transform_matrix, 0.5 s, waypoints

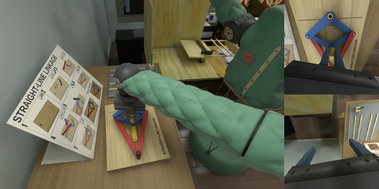R 685 -510 321, 0 0 -100, 0 100 0, 110. L 797 99 77, 0 1 -100, -95 33 0, 16. Camera 845 467 576, -17 -69 -71, -97 26 -1
right matrix: -1.000 0.000 -0.002 0.685 0.000 1.000 0.002 -0.510 0.002 0.002 -1.000 0.321; gripper: 0.110
left matrix: -0.325 -0.946 -0.001 0.797 -0.946 0.325 0.006 0.099 -0.005 0.003 -1.000 0.077; gripper: 0.016

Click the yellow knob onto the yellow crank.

right matrix: -1.000 0.000 -0.001 0.685 0.000 1.000 0.001 -0.510 0.001 0.001 -1.000 0.321
left matrix: -0.325 -0.946 0.000 0.796 -0.946 0.325 0.005 0.099 -0.005 0.001 -1.000 0.067; gripper: 0.000
